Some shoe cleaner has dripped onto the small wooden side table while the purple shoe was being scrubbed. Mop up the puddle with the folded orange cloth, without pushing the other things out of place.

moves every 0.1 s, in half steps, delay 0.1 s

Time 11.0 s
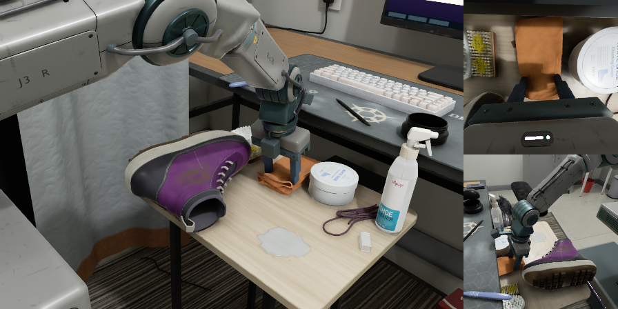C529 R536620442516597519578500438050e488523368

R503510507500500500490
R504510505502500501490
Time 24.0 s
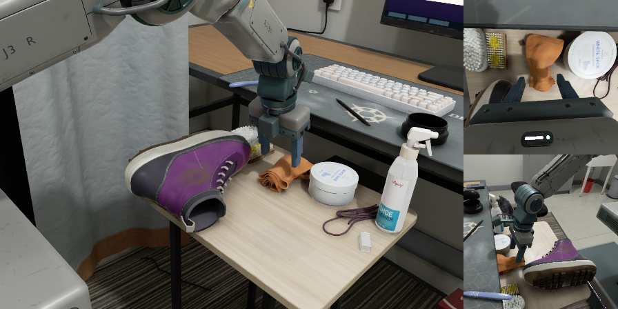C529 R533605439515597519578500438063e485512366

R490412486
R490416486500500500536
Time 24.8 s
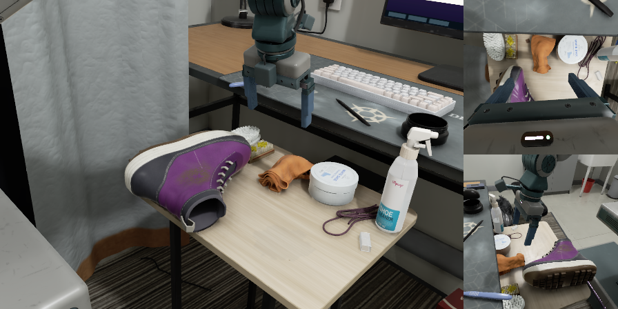C529 R529581435515597518578500438110e480494358

hold
hold
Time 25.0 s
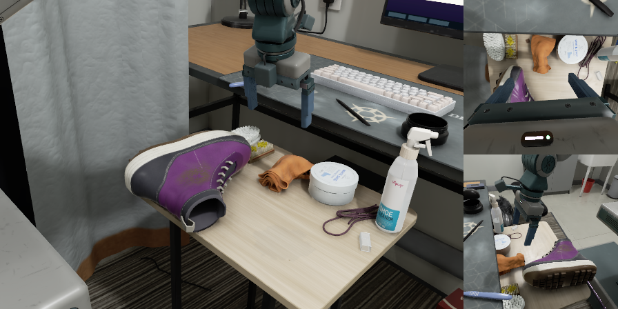C529 R529581435515597519578500438110e480494358

R506504506
R507506507
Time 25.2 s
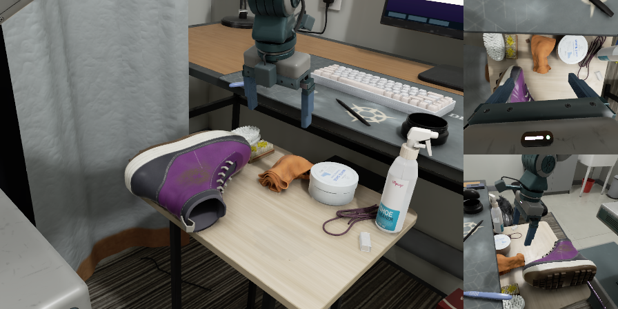C529 R529581435515597519578500438110e480494358

hold
hold
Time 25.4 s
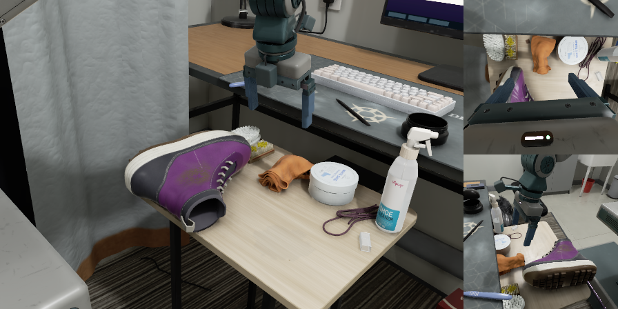C529 R530582435515597518578500438110e480494358

hold
hold
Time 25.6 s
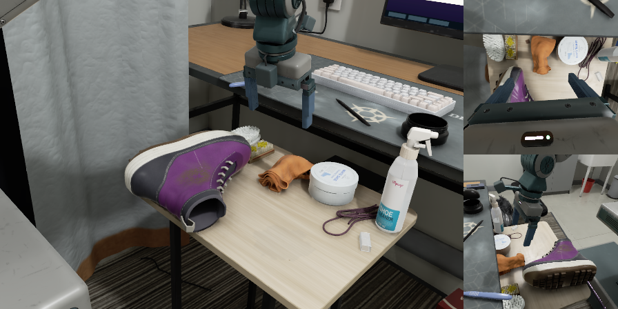C529 R530582435515597518578500438110e480494359

hold
hold
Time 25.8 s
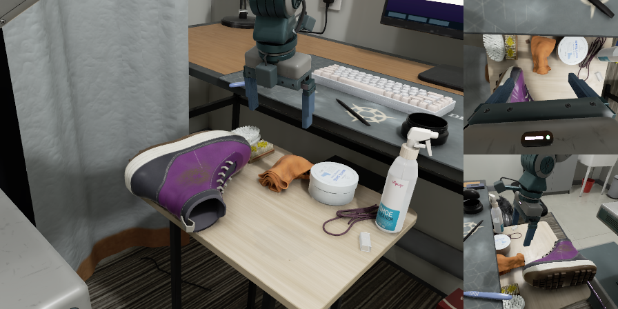C529 R530582435515597519578500438110e480494359

hold
hold
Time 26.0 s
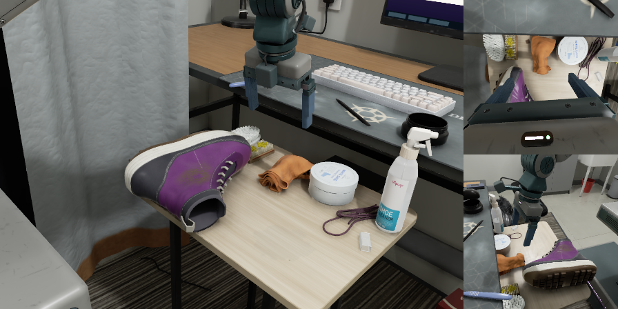C529 R530582435515597519578500438110e480494359

hold
hold
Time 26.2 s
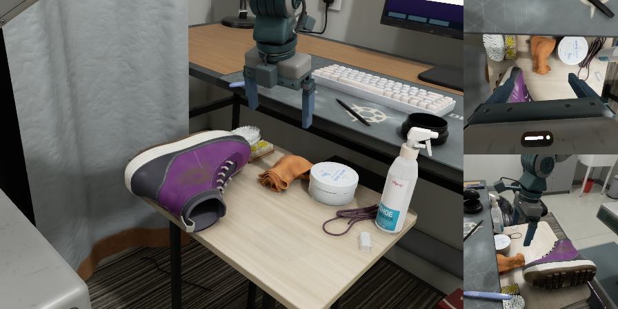C529 R530582435515597519578500438110e480494359

hold
hold
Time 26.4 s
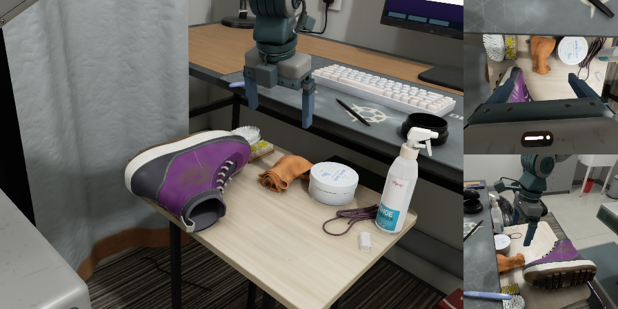C529 R530582435515597519578500438110e480494359

hold
hold
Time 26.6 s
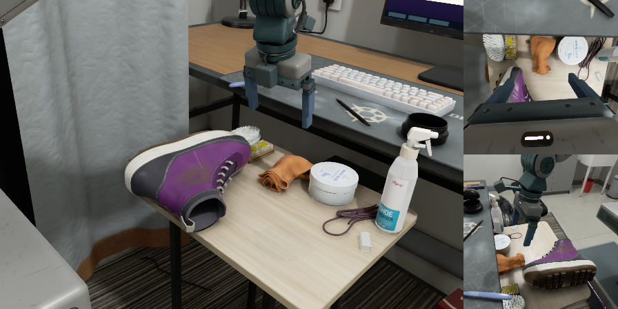C529 R530582435515597519578500438110e480494359

hold
hold
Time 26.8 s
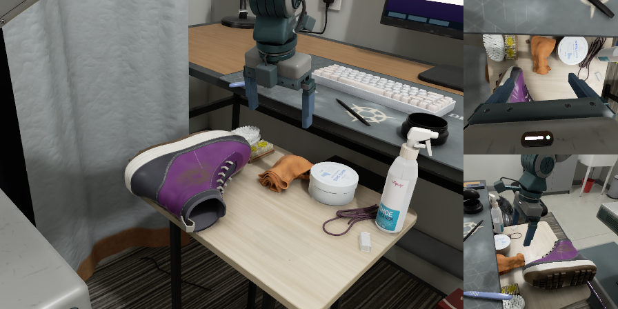C529 R530582435515597519578500438110e480494359

done
